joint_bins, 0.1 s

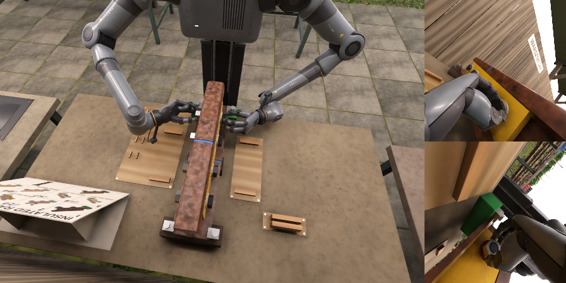R joints 18 55 -45 103 137 -83 160, 327 -59 114, 0 100 0, -98 0 -18, 29, tips 16 22 123, 25 67 124, 6 68 124, -14 43 57. L joints -3 61 -67 115 38 44 64, 330 63 118, 0 -100 0, -96 0 -26, 25, tips 24 -24 123, 25 -64 124, 6 -67 124, -14 -43 56. Torso joints 707. Base. Camera 840 87 795, -51 -8 -86, -15 99 0

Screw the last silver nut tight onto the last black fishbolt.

128 128 128 129 127 129 127 40 126 116 131 128 134 130 128 133 130 128 128 128 128 129 128 129 129 127 129 28 129 139 131 128 123 130 128 123 130 128 128 128 128 128 128 128
